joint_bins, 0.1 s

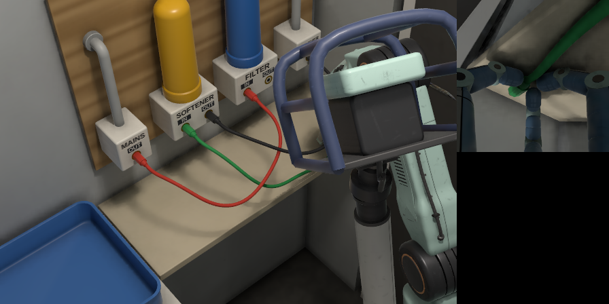R joints 18 17 115 -39 24 -2, 445 -228 6, 20 -39 -90, 94 34 6, 15, tips 0 -20 133, 10 8 131, -12 8 133. Torso joints 125. Camera -422 738 1276, 57 -40 -72, -62 -78 -6

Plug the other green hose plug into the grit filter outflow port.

128 128 128 128 128 128 23 128 128 128 127 128 128 128 128 128 128
